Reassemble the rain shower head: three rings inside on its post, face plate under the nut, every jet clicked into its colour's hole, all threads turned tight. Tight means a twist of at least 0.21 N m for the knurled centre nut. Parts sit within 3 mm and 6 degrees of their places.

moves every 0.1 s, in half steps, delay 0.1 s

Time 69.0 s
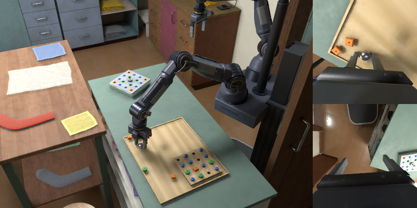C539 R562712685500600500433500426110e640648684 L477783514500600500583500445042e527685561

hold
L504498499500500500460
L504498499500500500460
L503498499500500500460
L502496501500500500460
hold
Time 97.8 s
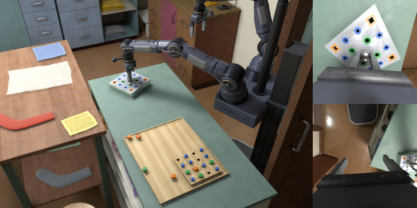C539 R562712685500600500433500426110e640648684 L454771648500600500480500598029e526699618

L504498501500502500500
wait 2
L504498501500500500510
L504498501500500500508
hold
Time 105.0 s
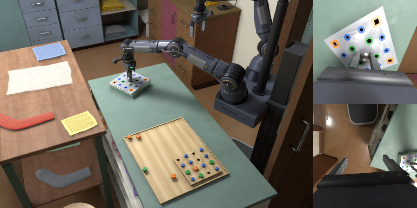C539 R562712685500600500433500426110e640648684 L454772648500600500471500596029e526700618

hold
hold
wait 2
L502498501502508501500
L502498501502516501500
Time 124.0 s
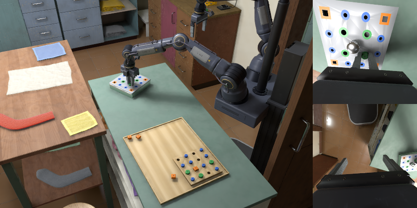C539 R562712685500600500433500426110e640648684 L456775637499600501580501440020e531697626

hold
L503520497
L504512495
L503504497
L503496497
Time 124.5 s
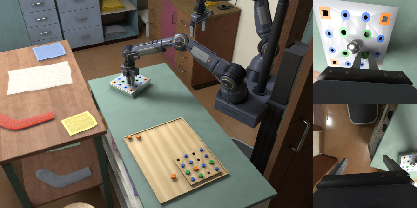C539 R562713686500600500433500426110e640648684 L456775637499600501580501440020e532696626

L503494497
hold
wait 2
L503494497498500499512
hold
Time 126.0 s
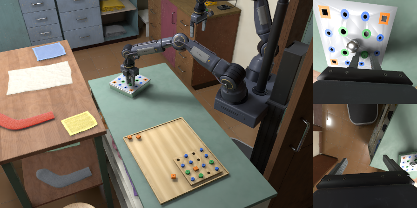C539 R562712685500600500433500426110e640648684 L456773637500600500580500440032e532694626

L520456465
L536462436500502500500
L550476414500504500500e534432488
L557488399500506500500e532434481
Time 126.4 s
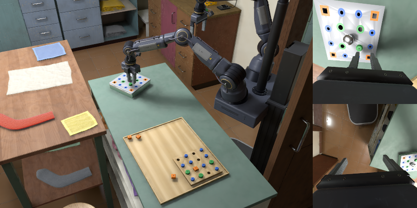C539 R562712685500600500433500426110e640648684 L461765627500600500580500440032e538682624

L559496395500508500500e527442471
L558498397500508500500e523446463
L558498397500508500500e520452460
L558496397498508499500
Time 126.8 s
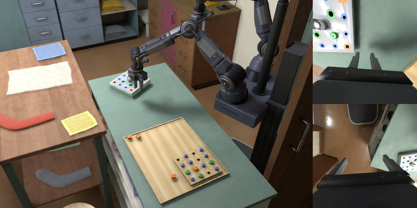C539 R562712685500600500433500426110e640648684 L473765606499600501576501435032e543669616

L558498397498510499500
L558498397500510500500
L559498395500510500500
L558498397498510499500
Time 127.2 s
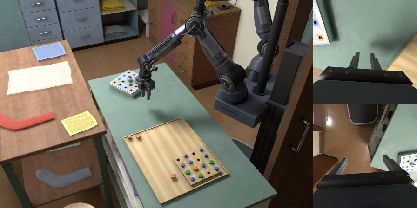C539 R562712685500600500433500426110e640648684 L485765584499600501572501430032e546661604

L557498399498510499500e509478448
L557498399500510500500e510480446
L557498399500512500500
L559498395500512500500
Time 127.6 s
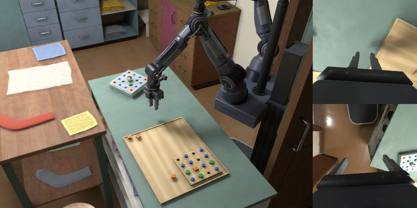C539 R562712685500600500433500426110e640648684 L495765566499600500567501426032e548657596

L558498397498510499500
L557498399498510499500
L557498399500510500500
L558498397500510500500
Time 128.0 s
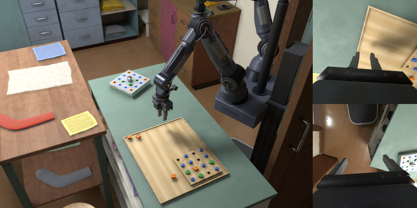C539 R562712685500600500433500426110e640648684 L508765542500600500560500420032e551654579

L558498397500510500500
L557498401500510500500e493510458
L558498397500510500500
L556500396498510499500
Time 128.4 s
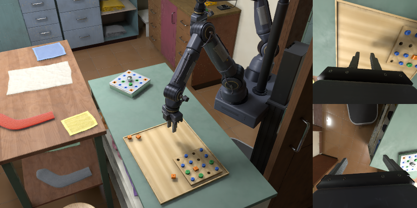C539 R562712685500600500433500426110e640648684 L519765520500600501554501416032e550656569

L555500398498510499500
L559498395497508501500
L558498397499508502500
L557498399500508500500
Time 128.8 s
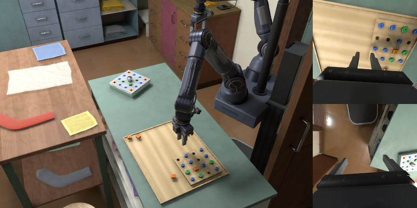C539 R562712685500600500433500426110e640648684 L531765499500600500548500412032e548661558

L557500399500506500500
L558502397
L556508403
L550524414e493558434
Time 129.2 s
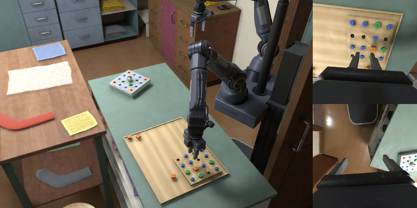C539 R562712685500600500433500426110e640648684 L542766477500600501545501411032e547670543

L540540431
L525542458
L512532483
L505516497
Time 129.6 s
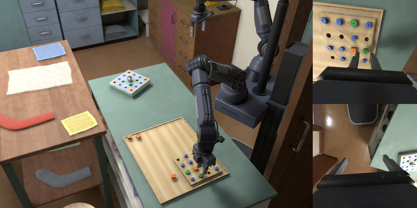C539 R562712685500600500433500426110e640648684 L549772465500600501545501411032e546679535

hold
hold
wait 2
L501498503
L499500502
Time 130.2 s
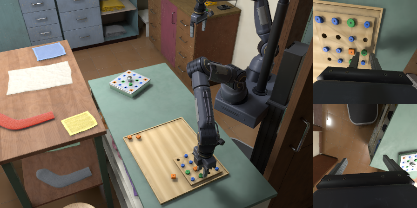C539 R562712685500600500433500426110e640648684 L549775465500600500545500411032e546680534

hold
L502500501500502500500
hold
hold
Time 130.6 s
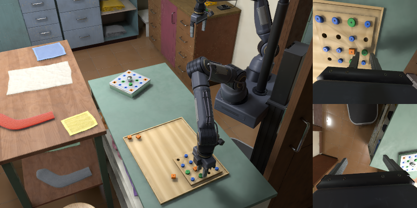C539 R562712685500600500433500426110e640648684 L549775465500600500544500410032e545680534

L502510501
L502524501
L502530501
L502524501
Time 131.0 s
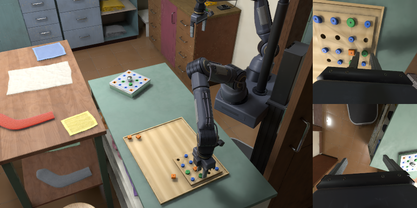C539 R562712685500600500433500426110e640648684 L549778465500600500544500410032e545682533

L504514501
hold
hold
L502498501500500500468
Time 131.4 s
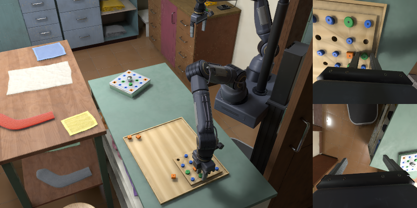C539 R562712685500600500433500426110e640648684 L549781465500600500545500410032e545683533

hold
hold
hold
hold
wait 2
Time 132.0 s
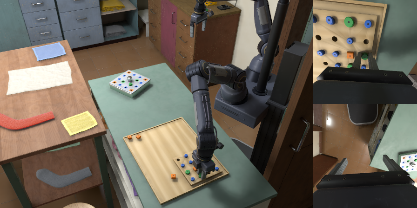C539 R562712685500600500433500426110e640648684 L549781465500600500544500410020e545683533

L503498499
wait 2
L503494499
L503488499
L503480499
L503476499
L504480501
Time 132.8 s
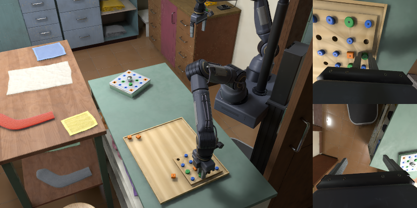C539 R561712685500600500433500426110e640648684 L549779465500600500544499410020e545682533

L504484501
hold
hold
hold
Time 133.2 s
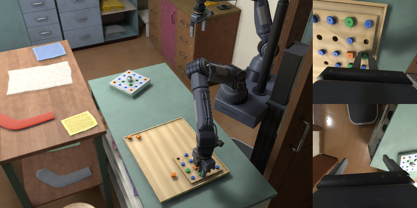C539 R562712685500600500433500426110e640648684 L549778465501600499545499410020e545681534

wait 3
L502500501
L502506501
L502510501
L502508501501496503500
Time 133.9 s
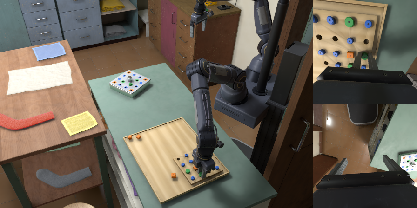C539 R562712685500600500433500426110e640648684 L549779465500600500545500410020e545682533

L502502501499478502500
L502498501500462500500
L501498503500470500500
hold
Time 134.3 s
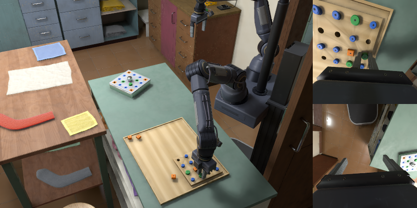C539 R562712685500600500433500426110e640648684 L549780465500600500559501420020e544683533

hold
hold
L502496501
L502492501
L502484501
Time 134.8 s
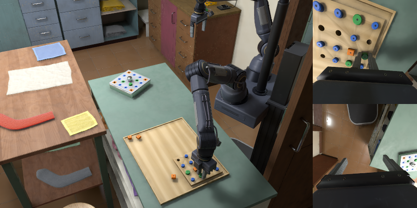C539 R562712685500600500433500426110e640648684 L549780465500600500561500421020e544683533

L502480501
L502486501
L504494501
L504502501
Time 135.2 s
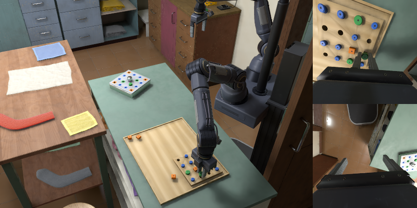C539 R562712685500600500433500426110e640648684 L549777465499600500561501421020e545681534

hold
L502498501
L502486501e494500504
L501472503
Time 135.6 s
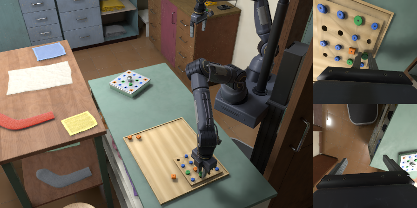C539 R562712685500600500433500426110e640648684 L549777465499600500561501421020e544681534

L495450515
L487434532
L476438559500498500500
L466454583501496498500
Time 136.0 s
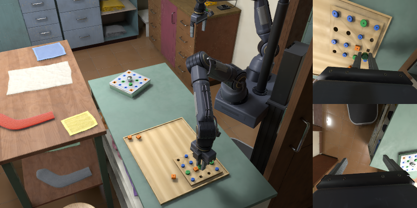C539 R562712685500600500433500426110e640648684 L547767470499600500561500421020e545676539

L459476598501496498500
L455490603500496500500
L456496605500496500500
L456498605502496501500e517462563
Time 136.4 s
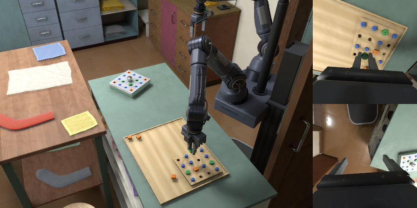C539 R562712685500600500433500426110e640648684 L537763490500600499564500423020e547663554

L456498605502494501500
L453498607
L455498603500496500500
L455498603500494500500
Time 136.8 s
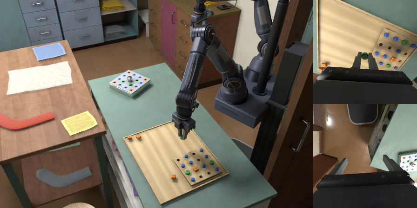C539 R562712685500600500433500426110e640648684 L527762512500600500566500425020e552655566

L456498605500494500500
L457498604502494501500e509490549
L454498605502494501500e502494551
L455498603500494500500e499498552
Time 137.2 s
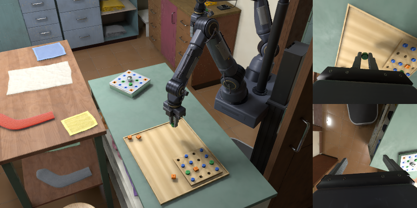C539 R562712685500600500433500426110e640648684 L516763536500600500570500429020e556651579

L455498603500494500500e499500554
L456498605502494501500e495504558
L456498605502494501500
L457498604500494500500
